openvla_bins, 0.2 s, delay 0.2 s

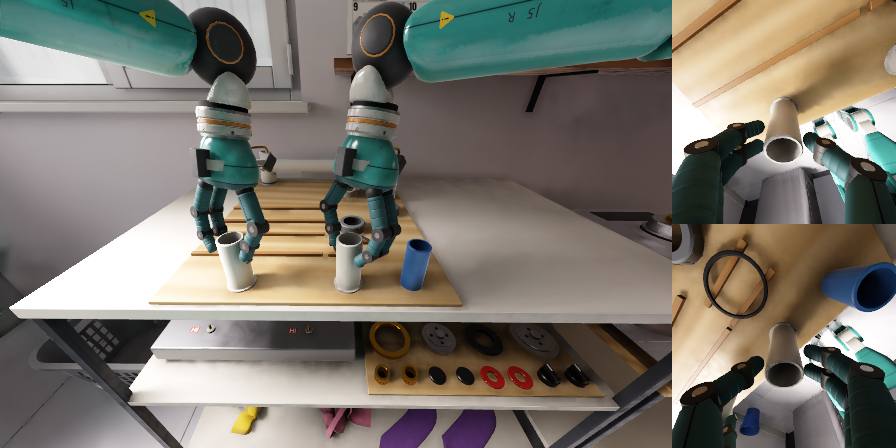R 20 31 323, -14 92 36, 70 35 -62, 42, tips 0 -30 145, 12 29 146, -12 29 146. L -150 31 324, -11 94 33, 86 25 -44, 42, tips 0 30 145, 12 -29 147, -12 -29 146. Base. Head 0 30. Camera 269, 0 -87 -50

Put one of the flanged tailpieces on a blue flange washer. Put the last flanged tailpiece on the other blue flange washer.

128 128 128 128 128 128 60 128 130 128 128 127 128 128 127 128 128 128 128 128 128 128 60 128 127 128 128 130 128 128 130 128 128 128 128 128 128
